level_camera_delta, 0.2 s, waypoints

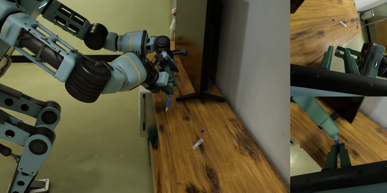R 101 445 1096, 60 65 46, 76 -30 -57, 9. L 115 415 1136, 17 52 -83, -51 -68 -53, 26. Camera 546, 0 39 92, 100 0 0

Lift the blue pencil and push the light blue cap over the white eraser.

R500500500500500500492 L501486517500500500500
